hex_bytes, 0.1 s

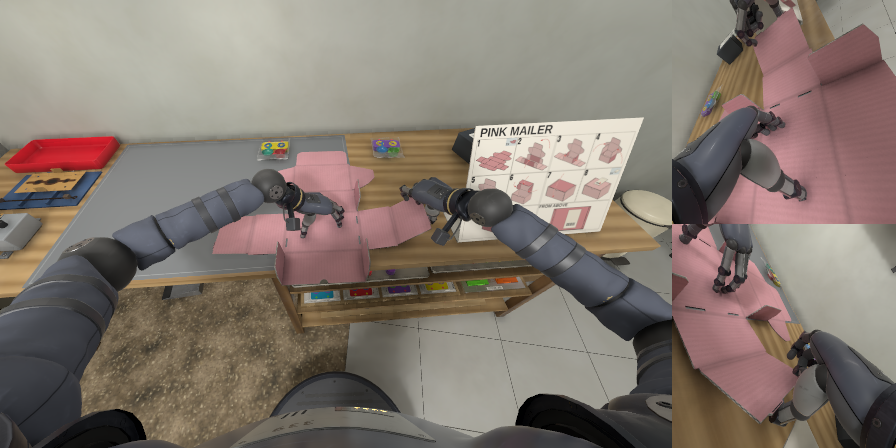R 215 509 453, 1 93 37, -65 -27 71, 35, tips 14 12 111, 15 80 111, 6 44 74, -10 40 66, -21 39 59. L -40 565 426, 1 100 2, -92 2 -39, 95, tips 13 9 124, 21 -99 126, 4 -103 124, -12 -101 121, -28 -99 105. Base. Head -2 52. Camera 580, 0 79 62, 100 0 0

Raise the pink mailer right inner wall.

8528AE729800800800A4C8008008008008008008008008008008008008008008008008008008008008000C9800800800800800800800800800800800800800800800800800800800800
